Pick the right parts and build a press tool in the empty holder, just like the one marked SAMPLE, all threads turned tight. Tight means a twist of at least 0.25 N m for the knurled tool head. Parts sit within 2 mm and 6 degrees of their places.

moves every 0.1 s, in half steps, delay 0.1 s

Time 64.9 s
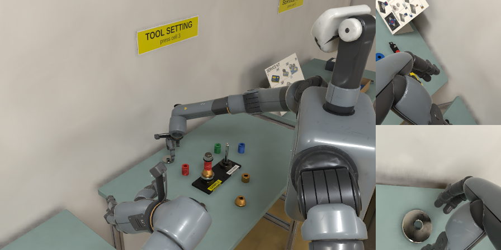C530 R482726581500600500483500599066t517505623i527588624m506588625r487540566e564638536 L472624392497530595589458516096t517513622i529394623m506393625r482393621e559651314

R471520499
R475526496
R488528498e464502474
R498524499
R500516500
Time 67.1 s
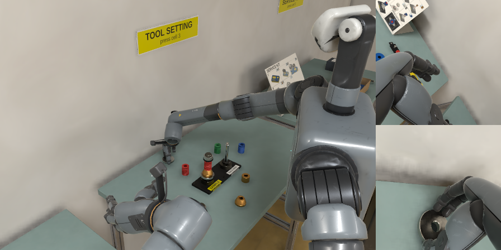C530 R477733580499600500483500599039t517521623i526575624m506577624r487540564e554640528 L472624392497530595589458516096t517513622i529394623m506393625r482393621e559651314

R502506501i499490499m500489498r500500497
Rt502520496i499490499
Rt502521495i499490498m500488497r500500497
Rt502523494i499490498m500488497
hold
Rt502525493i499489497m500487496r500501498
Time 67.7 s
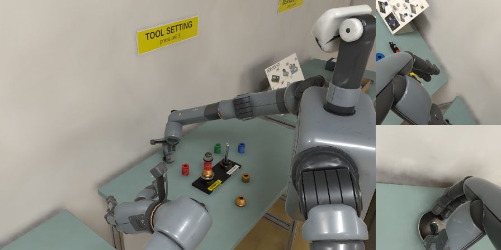C530 R477733580499600500484500599038t517521623i526573624m506577624r487540559e554640529 L472624391497530595589458516096t517513622i529394623m506393625r482393621e559651314

R502502501
R503496499499504497500
R502486501500506500500i499489498r500501499
R503472499500508500500e504482518
R506454497500514500500e511474526
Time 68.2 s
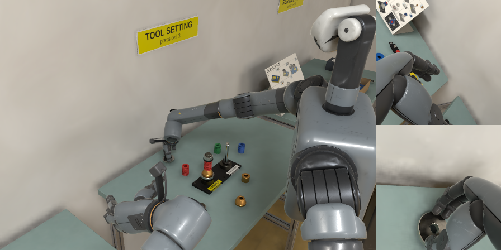C530 R477730580500600500488500599038t515521623i526573624m506577624r487542557e555638531 L472624392497530595589458516096t517513622i529394623m506393625r482393621e559651314

R511434497500522500500r500501499e522470532
R526416493500530500500
R541406490500534500500
R558406485500536500500
R571414481498538499500
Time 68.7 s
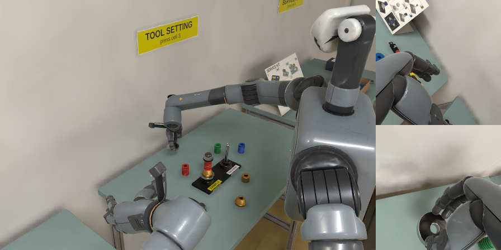C530 R486709578499600501515499599038t515520623i526572624m506577624r486543556e566628542 L472624392497530595589458516096t517513622i529394623m506393625r482393621e559651314

R582424477498538499500
R587434476498538499500
R593446474499538497500
R598456472499538497500
R603466472498538499500
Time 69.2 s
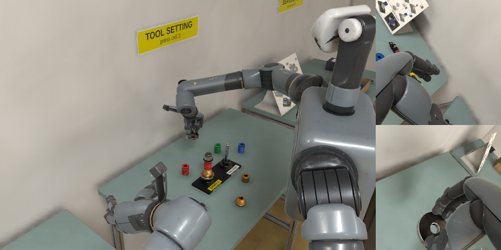C530 R510693571499600501548500588038t515520623i526573624m506577624r486543556e583617550 L472624392497530595589458516096t517513622i529394623m506393625r482393621e559651314

R605472472498540499500
R608482471499540497500
R605490472499538497500
R595502473498534499500
R582512477498528499500
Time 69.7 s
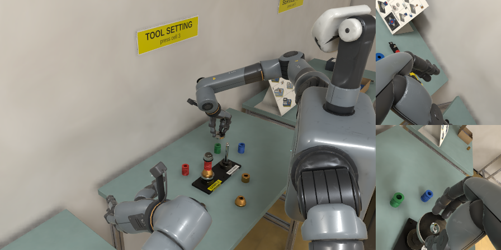C530 R538689564499600501575500566038t515520623i526573624m506577624r486543556e600607551 L472624392497530595589458516096t517513622i529394623m506393625r482393621e559651314

R560518484498522499500
R540520489498516499500
R521516495498510499500
R510510498500506500500
hold
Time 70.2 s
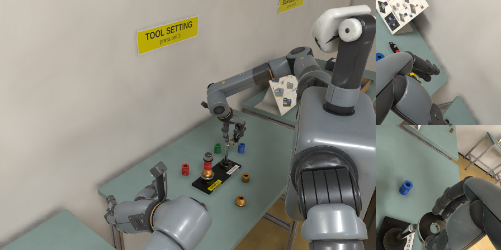C530 R548694562499600500584500555038t515520623i526573624m506577624r486543556e604605551 L472624392497530595589458516096t517513622i529394623m506393625r482393621e559651314

hold
hold
R491500509
R482504518
R479504518
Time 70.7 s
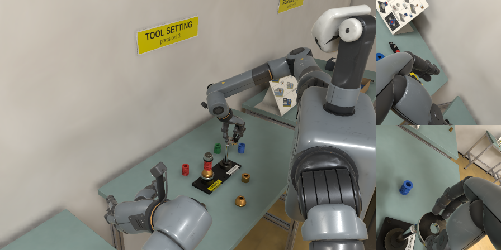C530 R547694563499600500584500555038t515520623i526573624m506577624r486543556e603606551 L472624392497530595589458516096t517513622i529394623m506393625r482393621e559651314

R483506516
R487506511
R493506505500500500500
R499506502
R500508500
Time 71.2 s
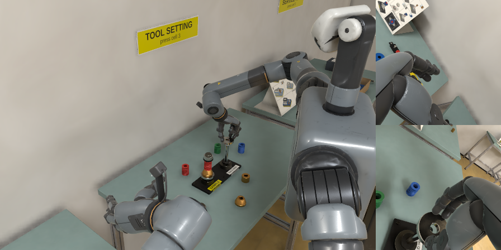C530 R544696566500600500584500555038t515520623i526573624m506577624r486543556e601609551 L472624392497530595589458516096t517513622i529394623m506393625r482393621e559651314

R501508498
R501508498
R500510500
R500508500
R500504500
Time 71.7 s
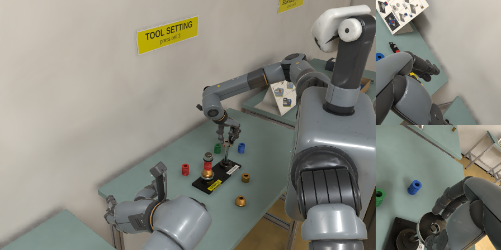C530 R544699566500600500584500555038t515520623i526573624m506577624r486543556e600611551 L472624392497530595589458516096t517513622i529394623m506393625r482393621e559651314

hold
hold
hold
R501512498
R501526498
R500542500
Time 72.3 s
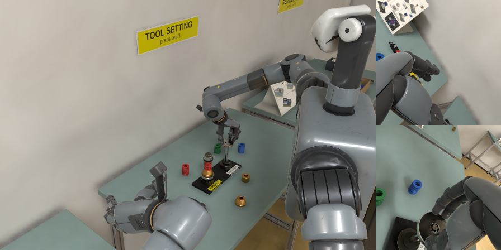C530 R544701566500600500584500555038t515520623i526573624m506577624r486543556e599613551 L472624392497530595589458516096t517513622i529394623m506393625r482393621e559651314

R500550500
R501554498
R500552500
R500548500
R501542498
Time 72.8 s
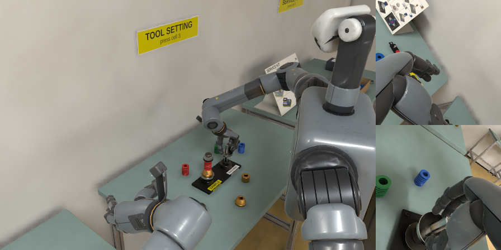C530 R544715566500600500584500555038t515520623i526573624m506577624r486543556e596622550 L472624392497530595589458516096t517513622i529394623m506393625r482393621e559651314

R501530498e497526494
R501518498
R501510498
R501506498
hold
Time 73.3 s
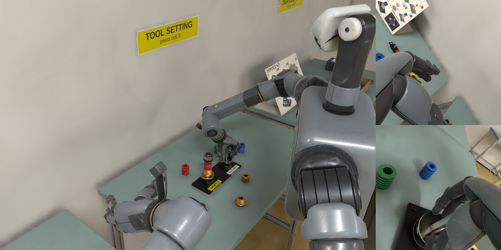C530 R544722566500600500584500555038t515520623i526573624m506577624r486543556e595626549 L472624392497530595589458516096t517513622i529394623m506393625r482393621e559651314

R501500498
hold
hold
Rt503522494i499491498m500488497r500500501
Rt502510498i500498499m500495498r500499504
Rt502495500i501507500m500503500r500498508
